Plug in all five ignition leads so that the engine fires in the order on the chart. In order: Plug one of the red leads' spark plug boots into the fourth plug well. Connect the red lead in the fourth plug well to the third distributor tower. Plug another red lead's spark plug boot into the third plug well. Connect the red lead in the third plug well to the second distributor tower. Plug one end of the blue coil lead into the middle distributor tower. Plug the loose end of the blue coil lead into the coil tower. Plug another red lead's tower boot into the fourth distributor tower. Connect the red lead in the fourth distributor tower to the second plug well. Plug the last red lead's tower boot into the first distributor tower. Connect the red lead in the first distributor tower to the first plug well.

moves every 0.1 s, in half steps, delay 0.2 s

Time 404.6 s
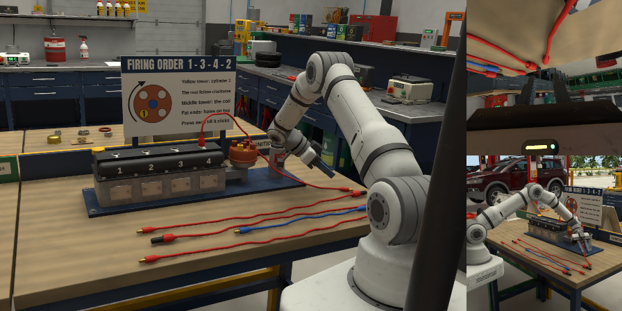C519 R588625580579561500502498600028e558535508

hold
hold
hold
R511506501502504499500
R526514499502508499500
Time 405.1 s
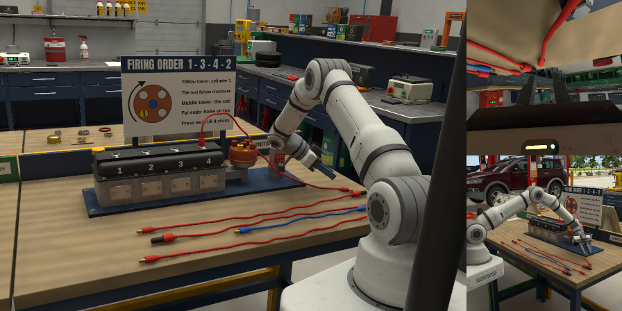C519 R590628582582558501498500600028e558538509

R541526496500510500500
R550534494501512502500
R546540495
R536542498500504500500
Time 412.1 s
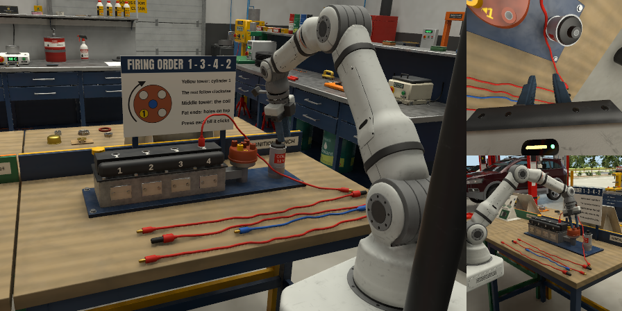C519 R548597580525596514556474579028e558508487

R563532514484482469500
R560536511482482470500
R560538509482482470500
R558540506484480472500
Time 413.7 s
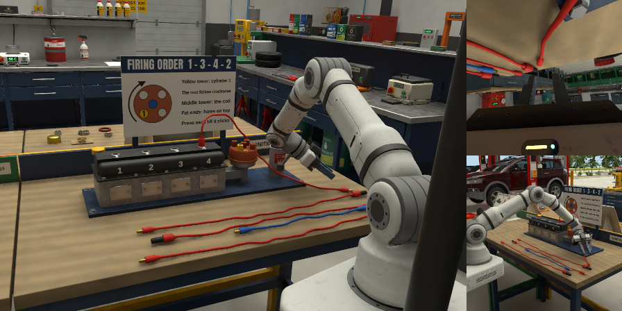C519 R589627582581558501500499600028e557537509

R502498499
R504500499
R514506498500502500500
R526512496500508500500
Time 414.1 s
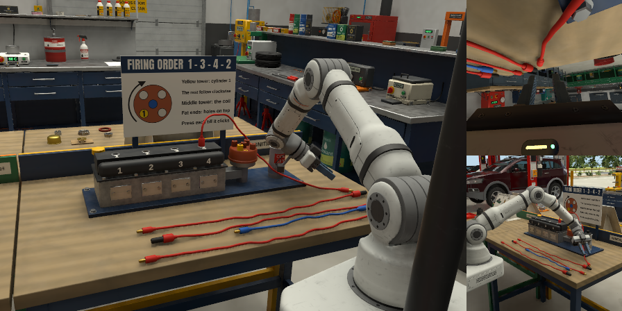C519 R589628581582557501499499600028e557538509

R542524493498512501500
R549534492498512501500
R547540494500510500500
R534540497
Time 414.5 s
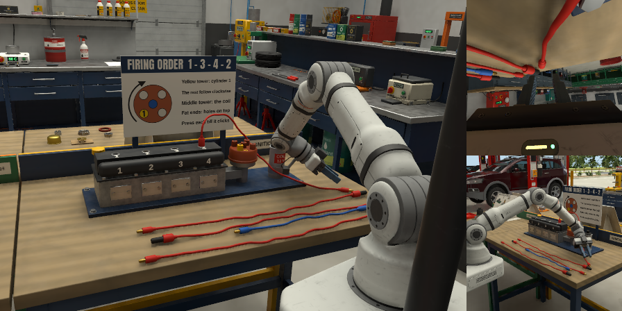C519 R596631580581558496505500600028e560540510

R520534499
R509524498
R503512497
hold
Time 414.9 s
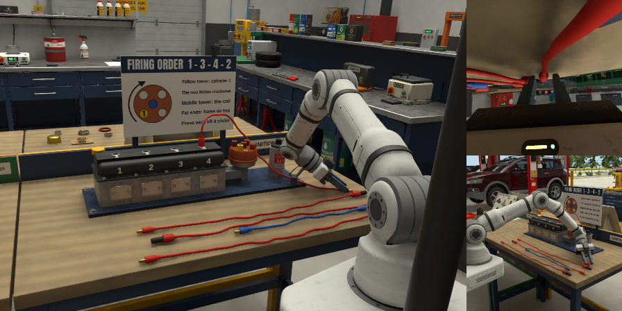C519 R602639580581558493508500600028e564545513

R502504499
hold
R502504499500500500472
hold
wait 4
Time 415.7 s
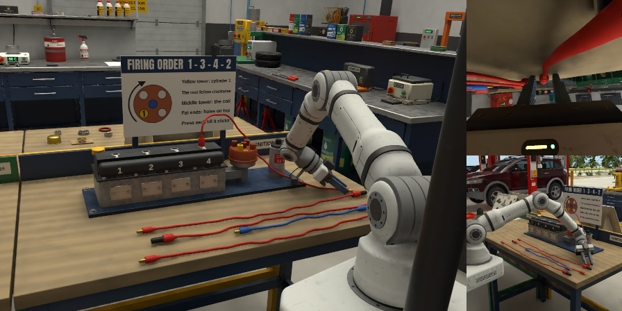C519 R602639580582557493508500600028e564546513

R501504504500500500500
hold
R501502504
R501486504503502503500
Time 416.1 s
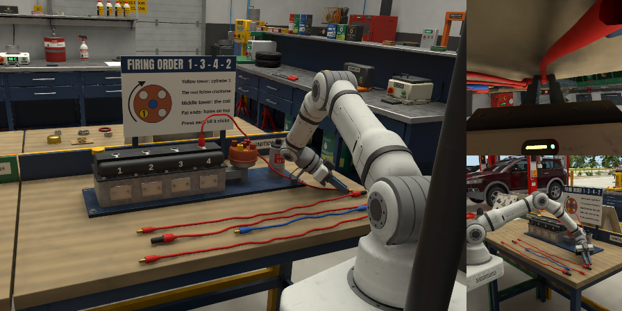C519 R602639579582557493509500600015e564546513

R500466503504504507500
R496434498508508512500
R489414496512510516500
R475410495515514524500
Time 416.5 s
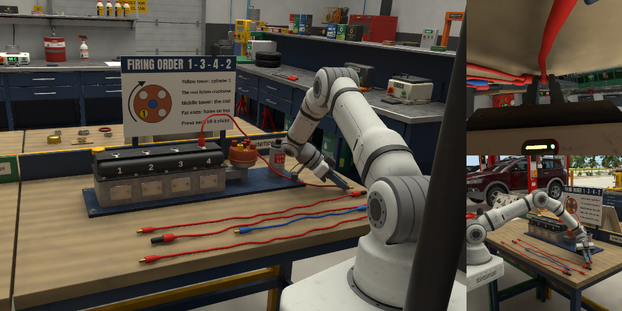C519 R602635580580560492511499599015e564544513

R461416494518516527500
R451426495519518528500
R445436495521518530500
R445440495521518530500
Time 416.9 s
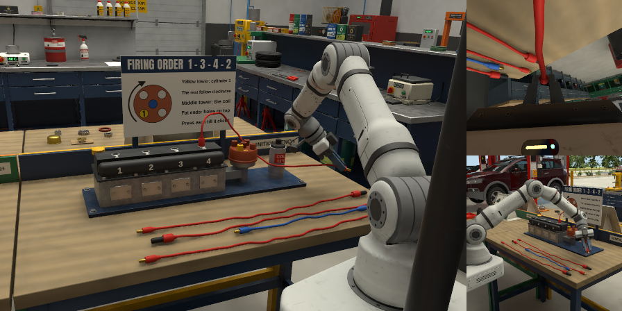C519 R596618579569573493521489597015e566529505

R442440494521518530500
R442440494519518531500
R444442496519518531500
R444442496519518528500
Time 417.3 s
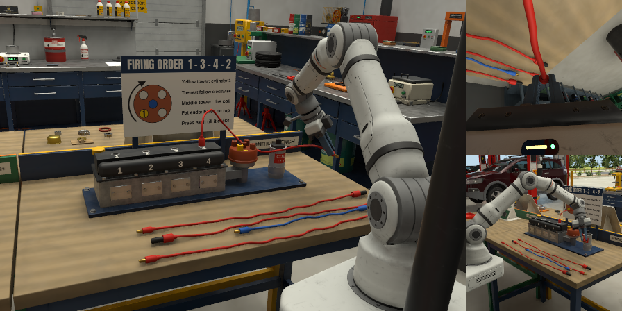C519 R584605578552586498536480591015e566517497

R441442496519518528500
R439446497521518530500
R439452497519518531500
R439460497519518531500
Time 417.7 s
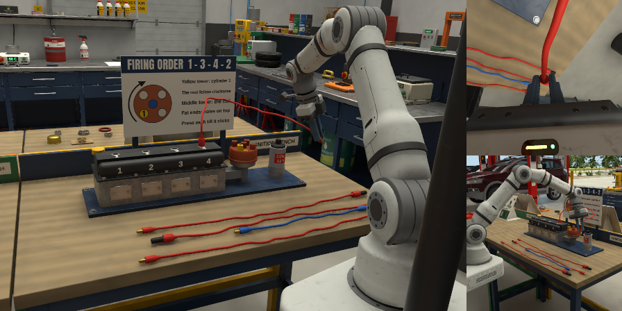C519 R572593578534594506552477582015e567508489

R436466500521518530500
R435474501521518530500
R430480502521518530500
R428492502521518530500
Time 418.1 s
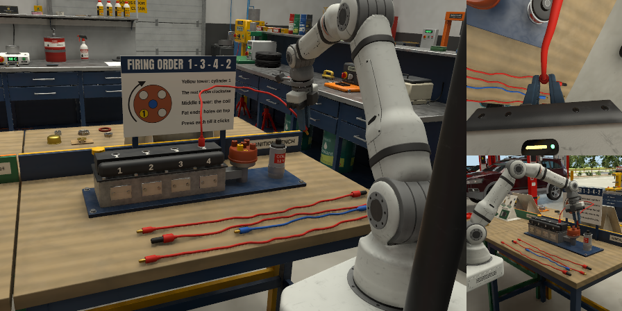C519 R559586578515597517567477571015e567502481

R425500504521518530500
R422512504519516528500
R420520506519516528500
R418526512521518530500
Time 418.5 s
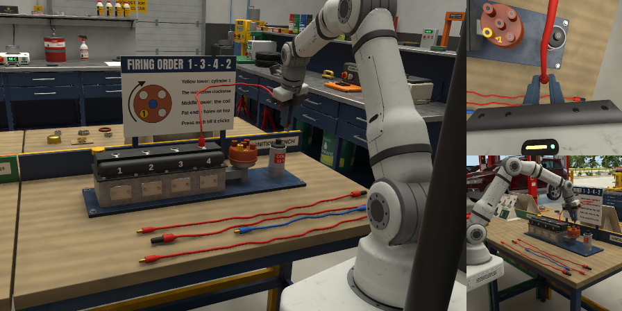C519 R544584579498595531579483559015e565498476

R417524524521518530500
R423524543518514527500
R431522557514512522500
R446518566510508515500
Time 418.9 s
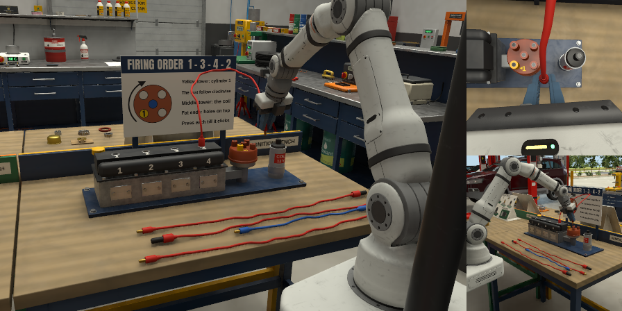C519 R528589583485588545588492547015e562499475

R459512562508506509500
R474508546
R487504527503500503500
R495500512
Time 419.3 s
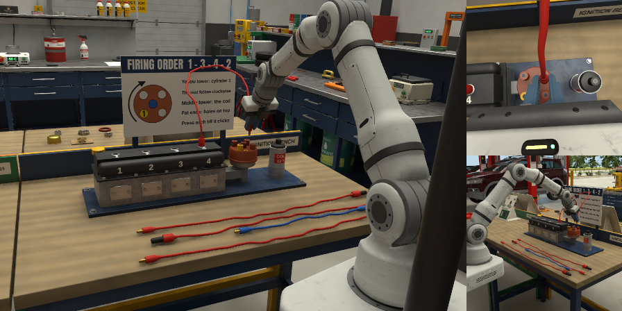C519 R518592596479583552591497541015e557506484

R501498504
hold
hold
hold
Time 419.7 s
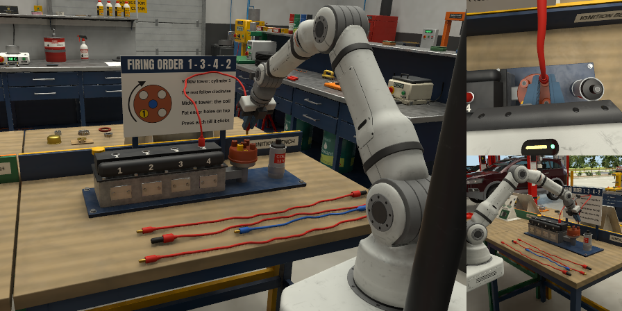C519 R517593598478583552591498541015e556509486

hold
R499510498501500502500
R500520497504500505500
R500524497
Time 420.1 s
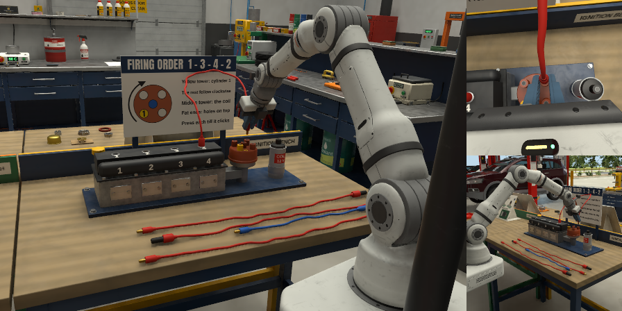C519 R517593598478583552591498541015e556509486

R502520499
R502518499
R502520499
R502522499
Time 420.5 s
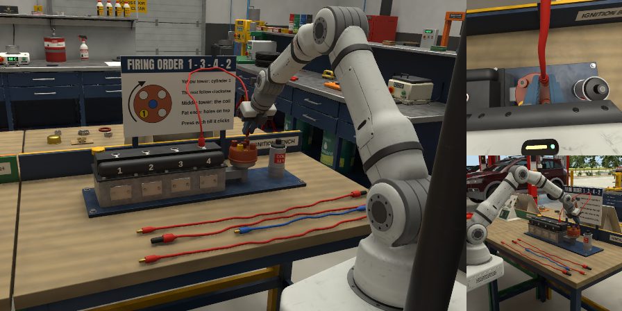C519 R517597598477581553591499541015e556509487

R499528498
R499532498
R500534500
R500530500
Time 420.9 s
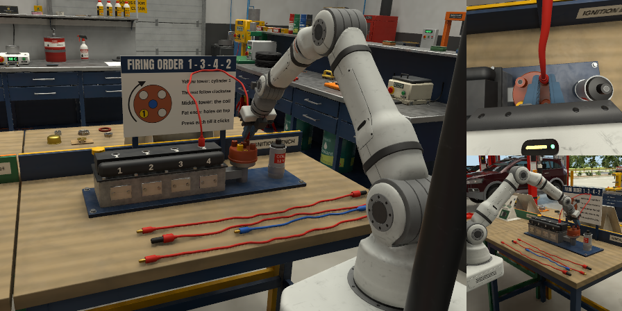C519 R517600598477581554591499541015e556510488

hold
R500520500
R500512500
R500506500
R499500498
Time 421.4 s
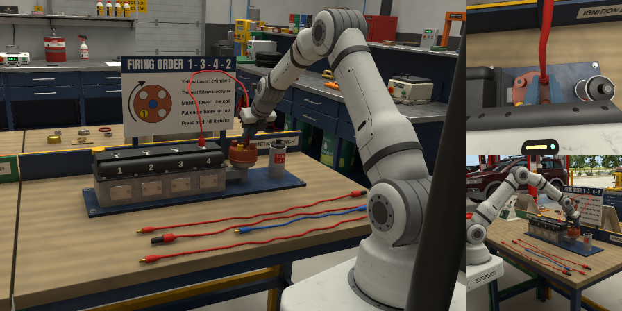C519 R517601598476580555591498541015e556511488

R499498498
hold
hold
R500498497500500500518
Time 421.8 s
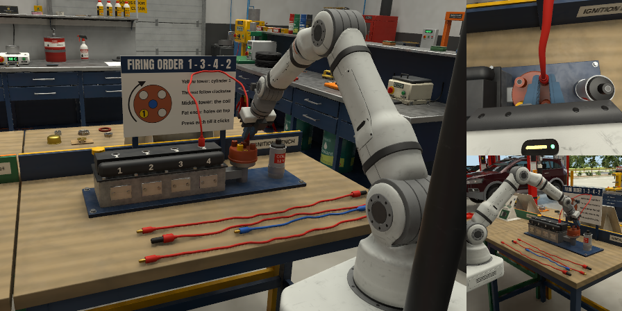C519 R517601598477581554591499541015e556511488

hold
hold
R500498500
hold
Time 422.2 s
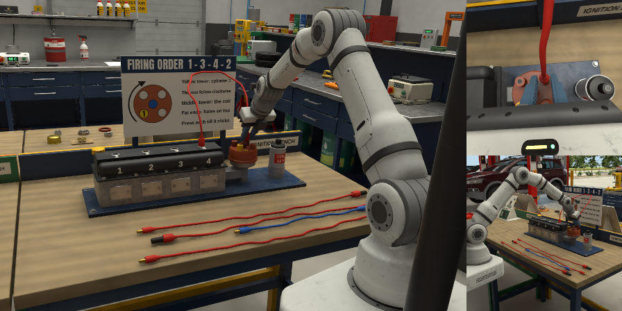C519 R517601598477581554591498541022e555510488

hold
R505496490
R513492475
R523484453499498498500
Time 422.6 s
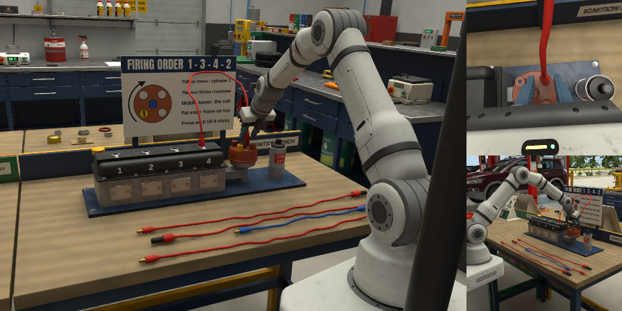C519 R517601598477581554591499541033e555510488

R535478430498496494500
R544478420495492488500
R554484419492484478500
R557494432489480472500
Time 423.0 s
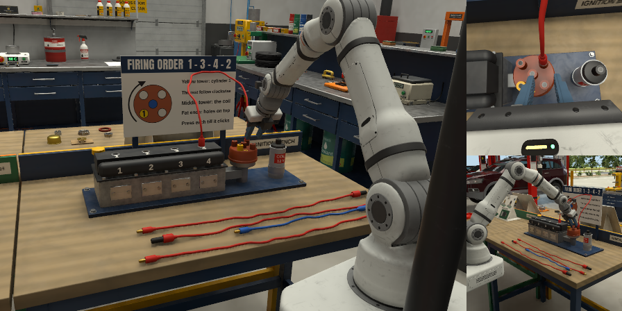C519 R522598587478582552590497543033e558504482

R558502450488478468500
R556508464488476468500
R557512474488476468500
R557512477488476468500
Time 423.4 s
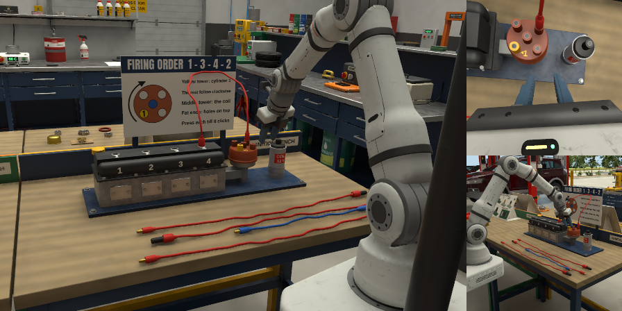C519 R533597574488589544581484556033e562497473

R555512479488478468500
R554512480488478468500
R554512480488478468500
R555512481488476468500
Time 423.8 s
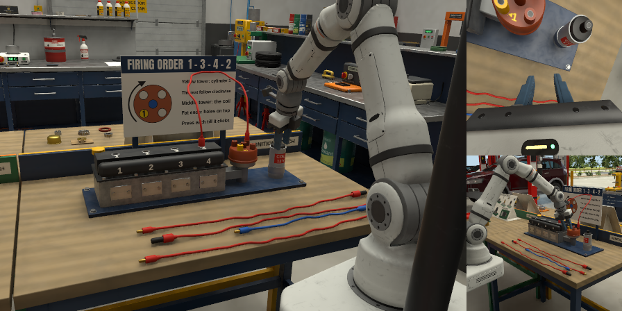C519 R544599569501594535566473570033e564496472

R555512481488476468500
R554512483490478467500
R552512484491478468500
R551514485489478469500
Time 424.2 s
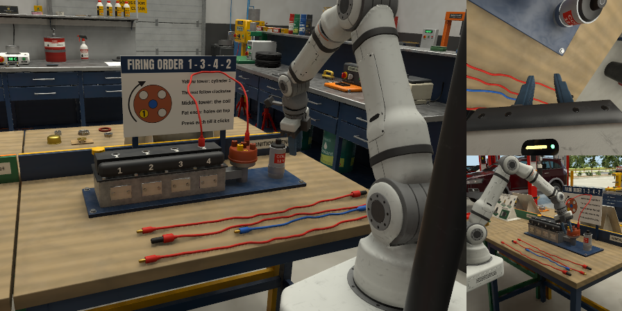C519 R555602565517594528546467582033e564496473

R550516488488476468500
R547520491488476468500
R544520493488478468500
R546522495491478468500
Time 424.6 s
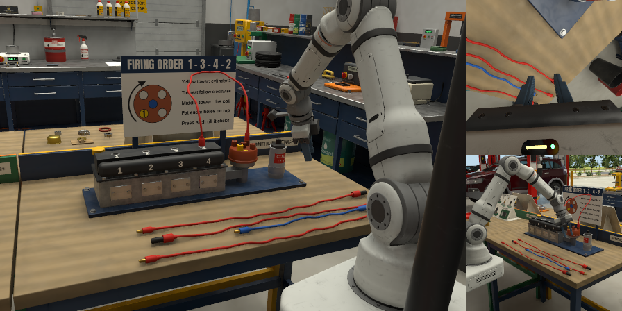C519 R565605562534591525524466591033e564497474

R544524496491476468500
R541526499488476468500
R538526501488478468500
R538530504489478469500
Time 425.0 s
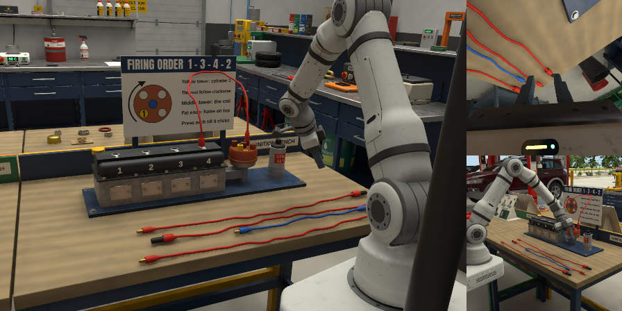C519 R574610560549584524502471596033e563500478

R536532505491478468500
R536534508491476468500
R532536512488476468500
R530534514489478469500
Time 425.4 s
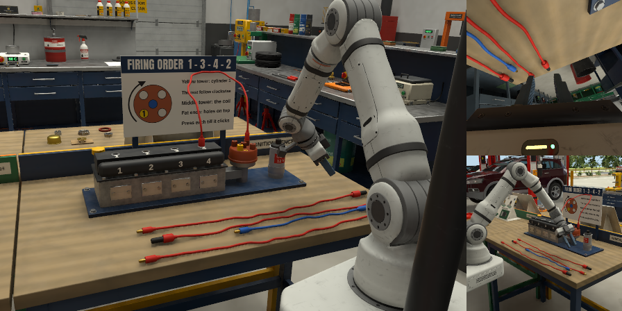C519 R582616561562573527481481596033e561505484

R527534513491478471500
R523530509492482475500
R517522507494486481500
R510512505498492489500
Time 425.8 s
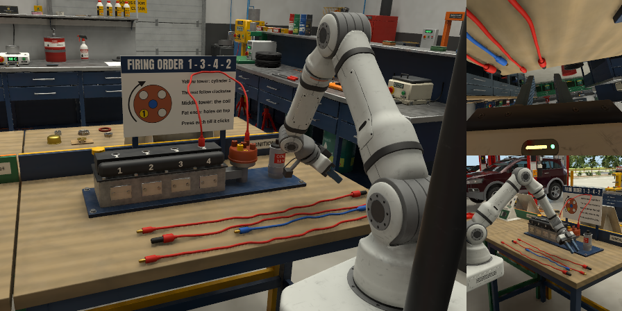C519 R587623563571563531465493594033e559512491

R504506502
hold
hold
hold
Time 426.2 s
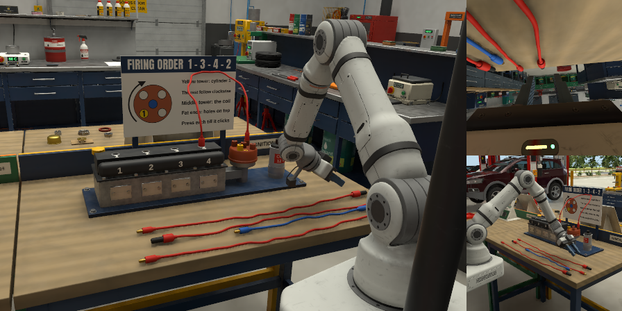C519 R590626565575557534459499591033e559516494

R517506504
R536514511
R558526521497500500500
R569532525
R565542523
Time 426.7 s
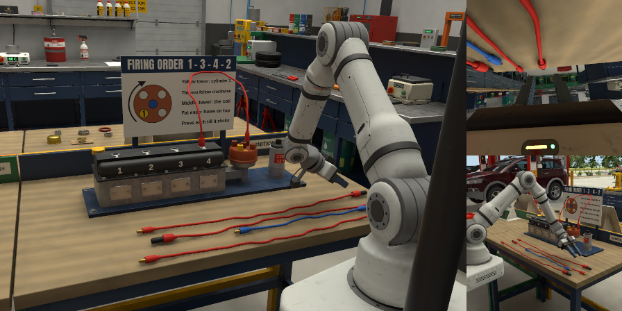C519 R595628566575557534459500591033e560517495

R551546519
R529542512
R514530507
R504516502
